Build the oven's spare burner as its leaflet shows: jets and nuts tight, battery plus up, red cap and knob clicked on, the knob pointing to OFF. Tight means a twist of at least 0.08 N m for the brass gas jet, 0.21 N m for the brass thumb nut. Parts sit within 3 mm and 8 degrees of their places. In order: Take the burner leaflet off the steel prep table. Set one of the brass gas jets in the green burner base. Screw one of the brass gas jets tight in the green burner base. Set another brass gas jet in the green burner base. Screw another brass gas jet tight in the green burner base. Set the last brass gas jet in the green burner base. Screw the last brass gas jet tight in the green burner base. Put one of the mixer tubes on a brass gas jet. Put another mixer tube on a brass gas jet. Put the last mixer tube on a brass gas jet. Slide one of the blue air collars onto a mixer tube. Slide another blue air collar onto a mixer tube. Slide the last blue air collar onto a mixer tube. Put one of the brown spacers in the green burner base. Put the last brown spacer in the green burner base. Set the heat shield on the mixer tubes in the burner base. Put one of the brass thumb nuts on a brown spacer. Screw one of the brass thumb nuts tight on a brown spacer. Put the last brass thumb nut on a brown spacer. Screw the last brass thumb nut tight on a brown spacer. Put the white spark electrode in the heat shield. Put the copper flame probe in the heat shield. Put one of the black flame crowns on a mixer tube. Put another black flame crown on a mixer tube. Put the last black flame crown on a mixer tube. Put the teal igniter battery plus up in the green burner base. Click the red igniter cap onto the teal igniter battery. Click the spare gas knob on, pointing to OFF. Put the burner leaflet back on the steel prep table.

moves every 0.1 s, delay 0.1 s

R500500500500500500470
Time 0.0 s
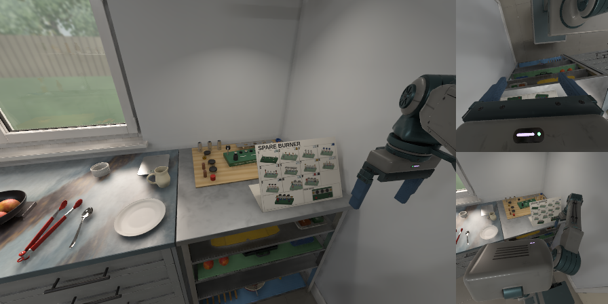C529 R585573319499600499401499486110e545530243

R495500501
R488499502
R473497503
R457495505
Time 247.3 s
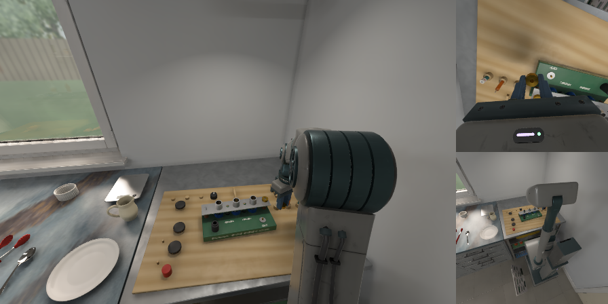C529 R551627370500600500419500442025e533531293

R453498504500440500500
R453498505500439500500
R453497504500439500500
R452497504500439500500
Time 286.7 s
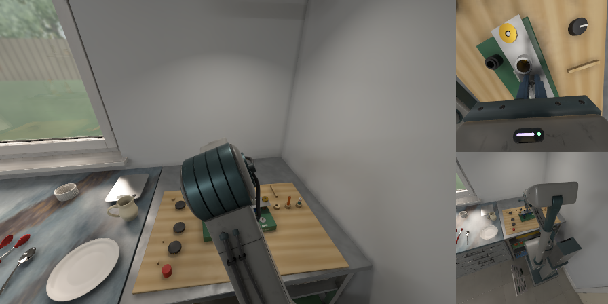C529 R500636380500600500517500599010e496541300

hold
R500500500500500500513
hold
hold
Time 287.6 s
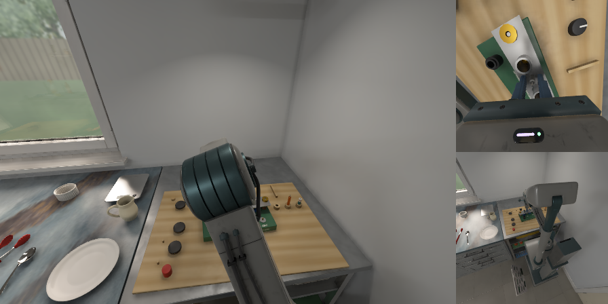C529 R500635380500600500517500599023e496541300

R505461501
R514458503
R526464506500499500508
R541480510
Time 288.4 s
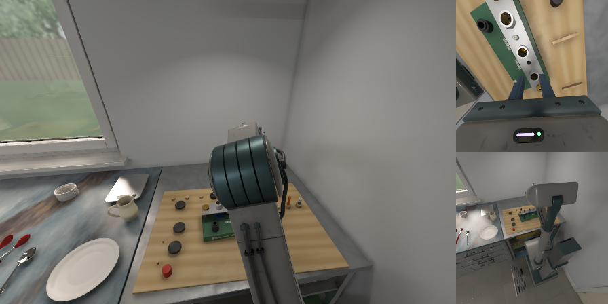C529 R527619386499600500515501599031e508538304

R562515514e512512529
R562515514
R561515514500499499500
R556514513
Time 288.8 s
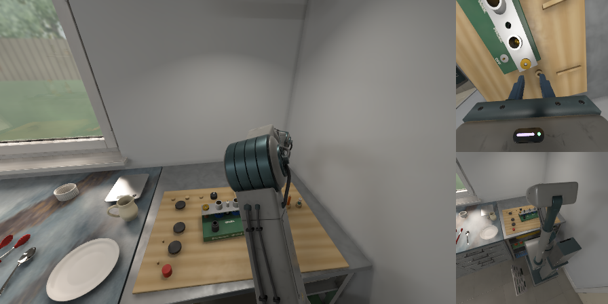C529 R552625392500600500513501599031e514544317

R551513511
R541511509501499500500
R531510507
R518509504
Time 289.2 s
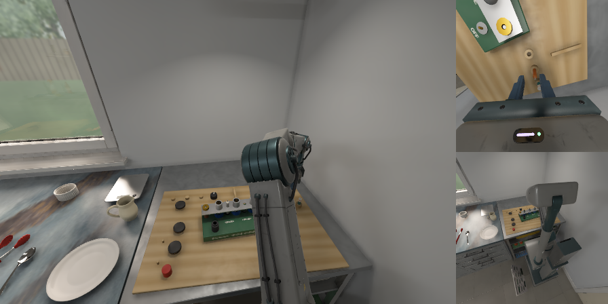C529 R569630396499600500512500599031e522549325

R508509502
R501506501
R500503500
hold
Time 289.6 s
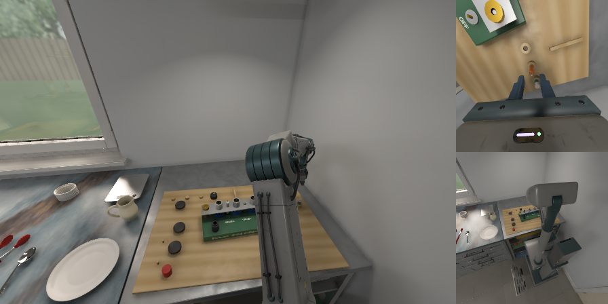C529 R572633396500600500512500599031e523550327

hold
hold
R500506499
R499514499
R499523499
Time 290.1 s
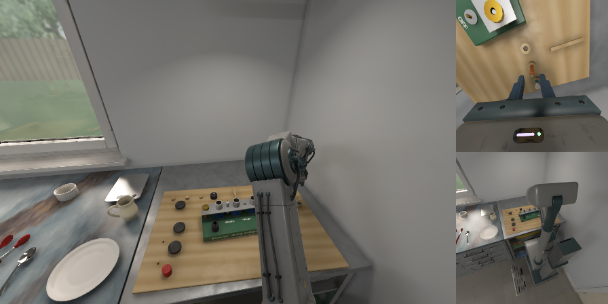C529 R571635396500600500512500599031e523551328

R500526500
R500522500
R500514500
R500506500
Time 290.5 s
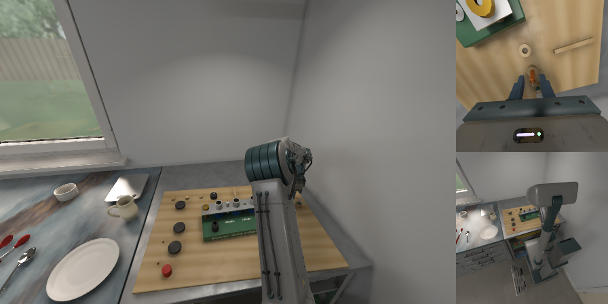C529 R571643396500600500512500599031e523553330

R500502499500500500468
R500501500
hold
hold
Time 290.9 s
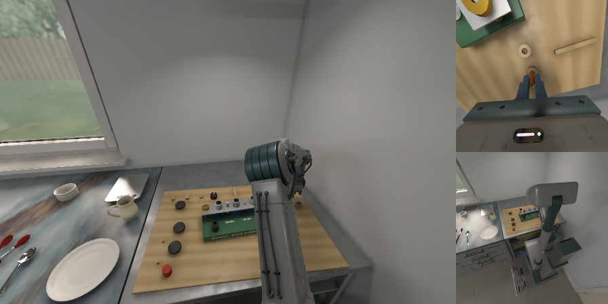C529 R571644396500600500512500599011e523553330

R500499500
R500493500
R499484500
R497470499
R494460499
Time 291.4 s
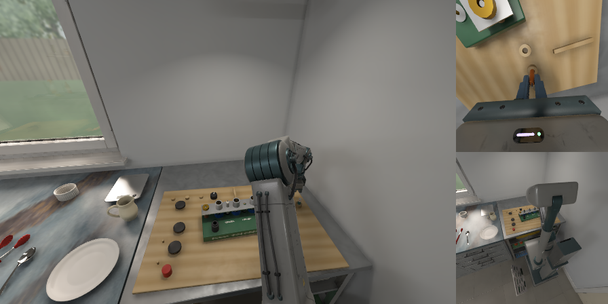C529 R571640396500600500512500599011e523552329

R483455496
R471458493499501500500e485484477
R456465490e478483473
R446474487
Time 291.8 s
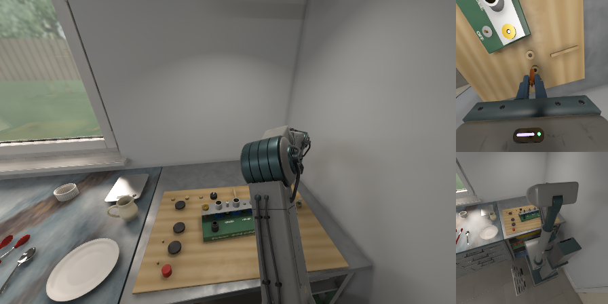C529 R560622394500600500513500599011e518545319

R440480486500501500500
R439482485
R439483485
R442487486
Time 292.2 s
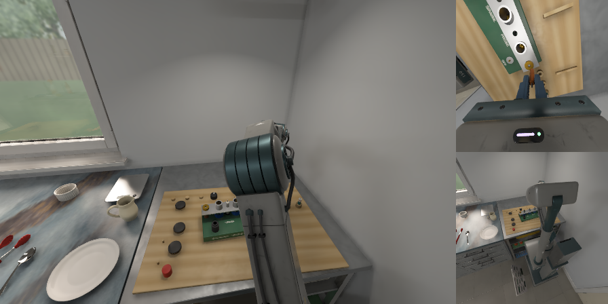C529 R536614388500600500514500599011e510538305

R450498488499501501500
R460511491
R475522494
R486527496
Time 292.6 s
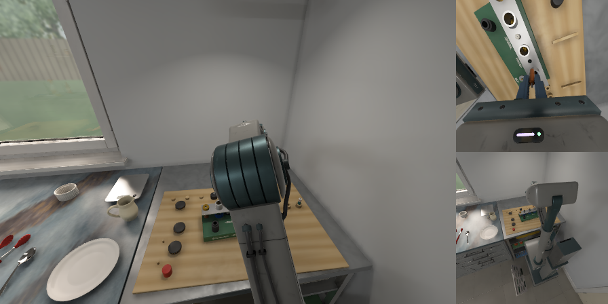C529 R520616384500600499515501599011e507537300

R495523498
R498515500
R501506500
R501502500
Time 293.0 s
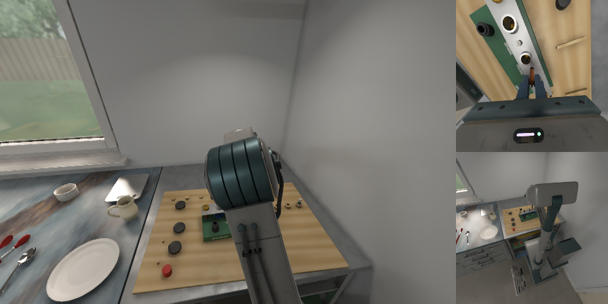C529 R518624384500600499515501599011e505538301

hold
hold
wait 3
R500503500501500499500
R499507500
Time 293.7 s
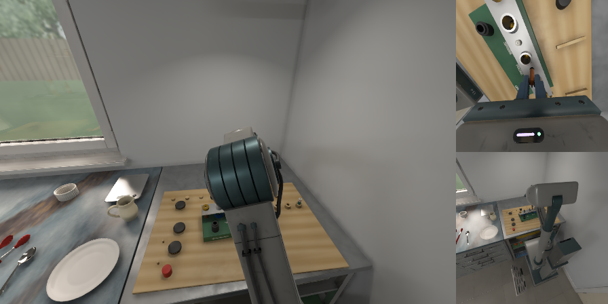C529 R518624384500600499515501599011e505538302

R499511500
R500514500
R501520500e493506507
R500524499
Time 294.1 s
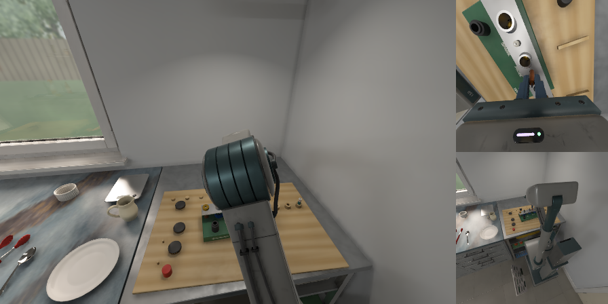C529 R518630384500600500515500599011e503539303

R499520500
R500512500
hold
hold
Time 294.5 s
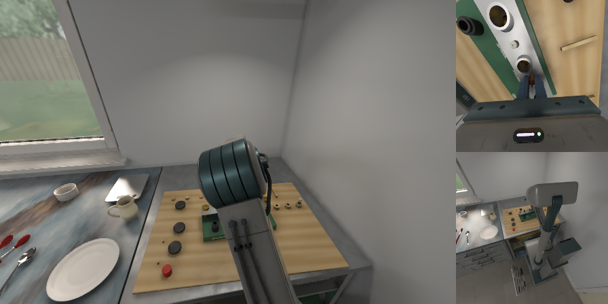C529 R518636384500600500515500599011e501541305

hold
R500500500500500500513
hold
hold
hold
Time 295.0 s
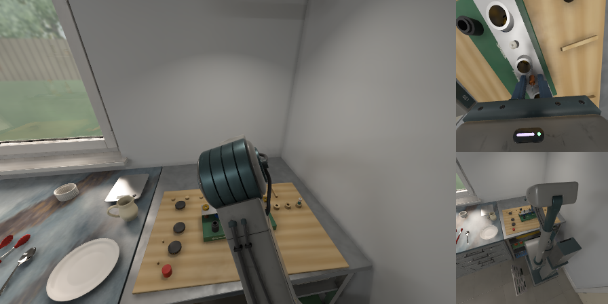C529 R518636384500600500515500599024e501541305

R500498500
R500492500
R500483500
R498469499
R493458498
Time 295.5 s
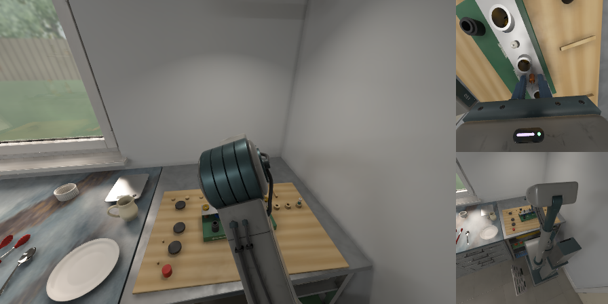C529 R518632384501600500515500599024e503539303

R482458495
R468468491500501500540
R452487487499501500540
R441503485500501500536
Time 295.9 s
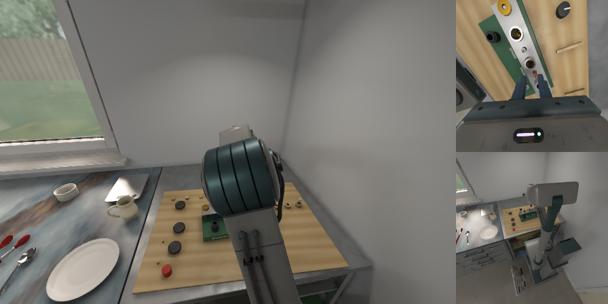C529 R511618382500600501515499599032e504536297

R436515483500501500500
R435519482
R436519483500501501500e473509492
R436519483500501501500
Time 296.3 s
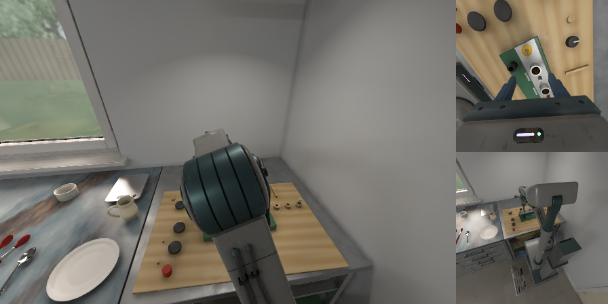C529 R483623374501600500516499599068e494538291

R437520483
R440522483500501500500
R450527486
R462531490500501501500
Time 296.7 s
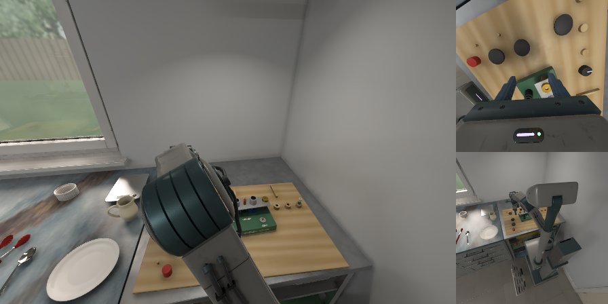C529 R461630369501600500518499598068e486542289

R477534494500501501500
R488533496
R495525499
R498515500
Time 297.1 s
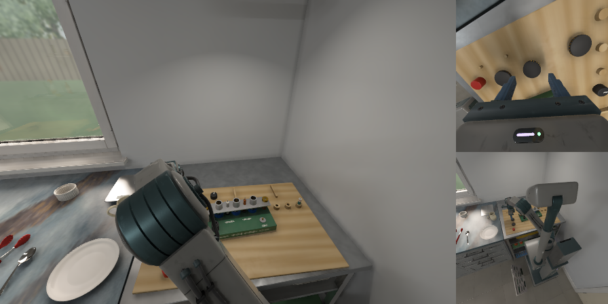C529 R450644365501600500519500598068e477548291

R501507500
hold
hold
hold
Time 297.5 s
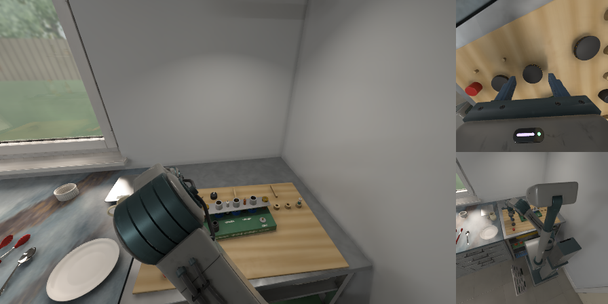C529 R449647365500600500519500598068e476549291

hold
R500504501
R501509501
R501515501
R501517501
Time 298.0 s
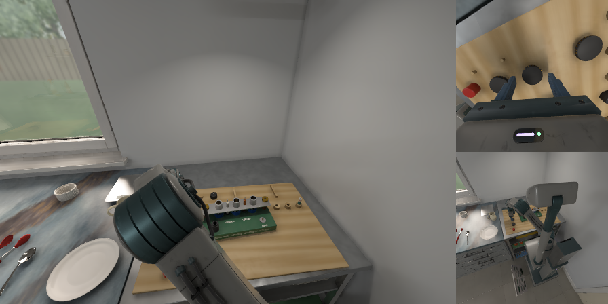C529 R450650366500600500519500598068e475550292

R500515500
R500509500
R500504500
R500501500500500500460
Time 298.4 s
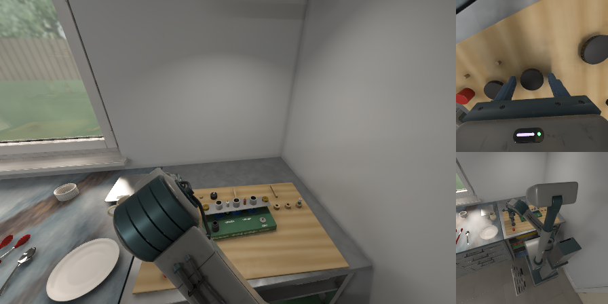C529 R450655366500600500519500598068e474552294

R500501500500500500460
R500500500500500500460
R501500500500500500490
R501499500500500500490
R501493500500500500490
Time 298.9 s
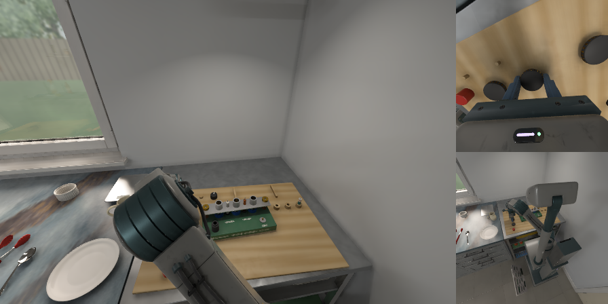C529 R450655366500600500519500598047e474552294

R500484500
R500469500
R501457500
R506450502
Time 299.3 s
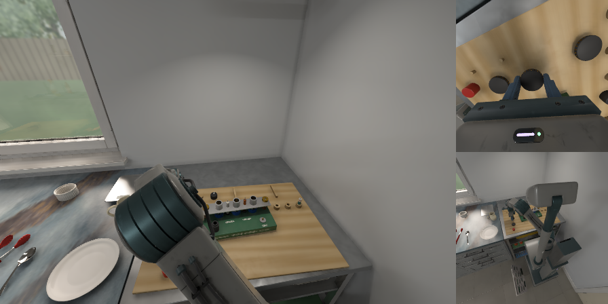C529 R450644366500600500519500598047e478548291

R514451505
R529459510
R543469514499499500500e522487501
R555481517e521490505
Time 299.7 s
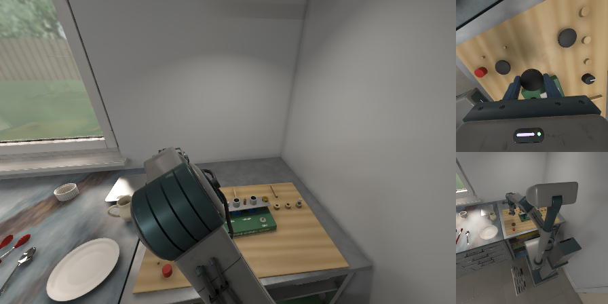C529 R460627369500600500518500598047e486542290

R559491519
R557497518
R550498516
R538500512
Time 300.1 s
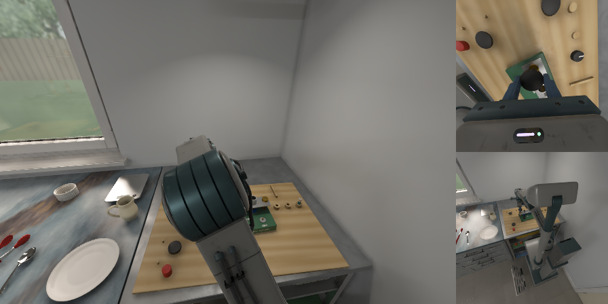C529 R482625376500600500518501598047e494539293

R528503509
R515506505
R507508502
R501506500
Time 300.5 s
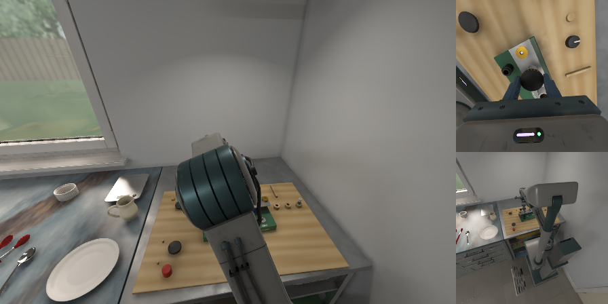C529 R490627379500600500518500598047e495539296

hold
hold
hold
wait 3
R500502500
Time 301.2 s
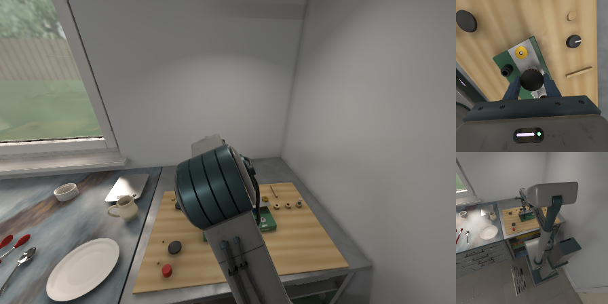C529 R490628379500600500518500598047e495539296

R500505500500499499500
R500507500
R499507500
R500506500
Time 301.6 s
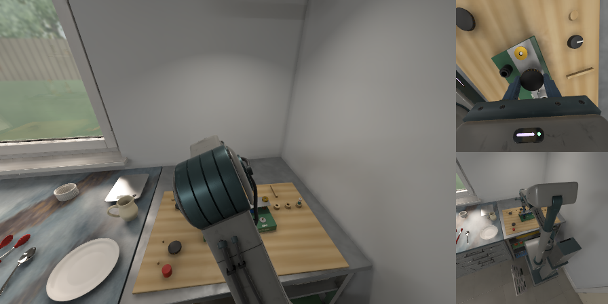C529 R490630379501600500517500599047e494540297

R500506500
hold
hold
hold
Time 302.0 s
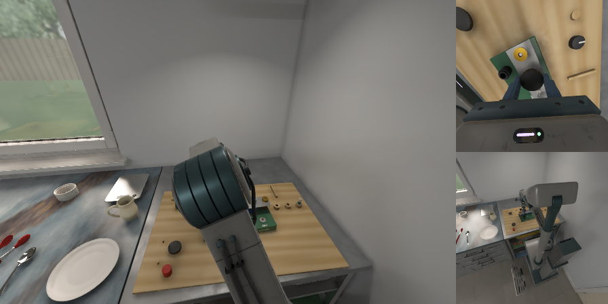C529 R490632379501600500517500599047e494540297

R501500500501500500513
hold
hold
hold
R500496500
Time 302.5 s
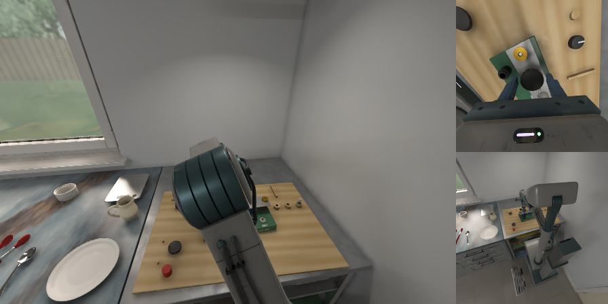C529 R490632379501600501517499599060e494540297

R500489500
R497479498
R492470494
R483475485500499500508
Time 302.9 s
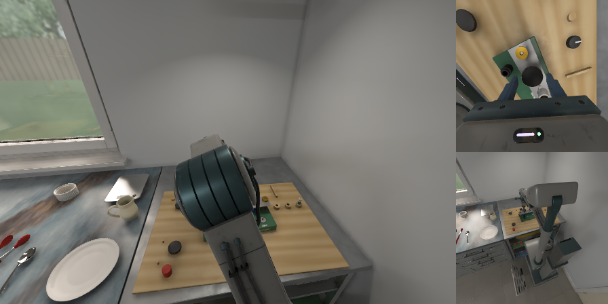C529 R489624378501600501517499599060e496538294

R473491475499498500500
R462508467499497500500
R456519462500497500500
R453524458500496501500
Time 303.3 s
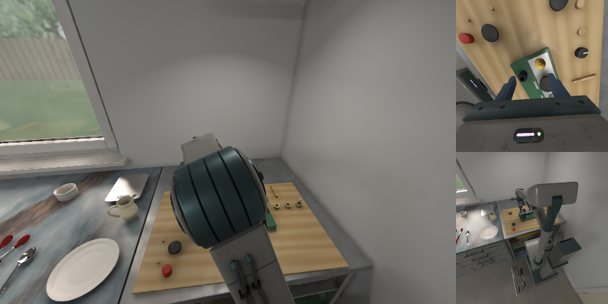C529 R475625366501600500514500599068e496536286

R452526457500496501500
R454526460500497501500e484503483
R457526463500497500500
R467527471
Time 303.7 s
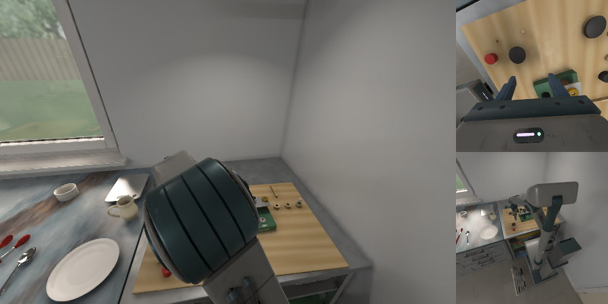C529 R457636350500600501509499600068e491537279

R479529481
R490526490
R496520496
R499511499
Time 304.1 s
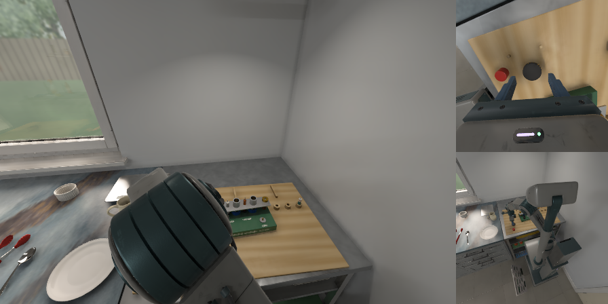C529 R451646344501600500508500600068e485540278

hold
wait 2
R500500500
hold
R500500500500499500500
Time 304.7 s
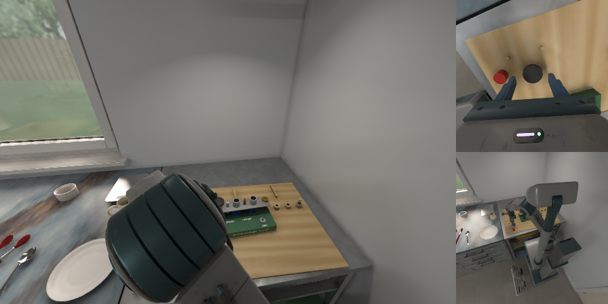C529 R450647344500600500508500600068e484540279

hold
hold
R501504501
R501509501
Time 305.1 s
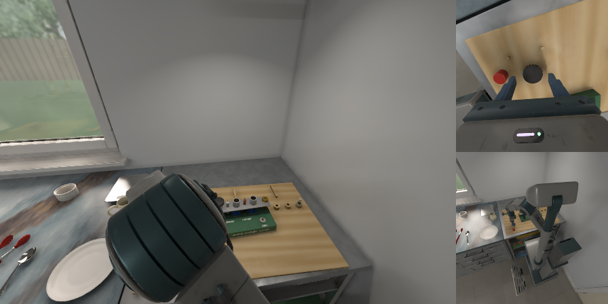C529 R451648344500600500507500600068e484540279

R501515501
R500517501
R500515500
R500509500
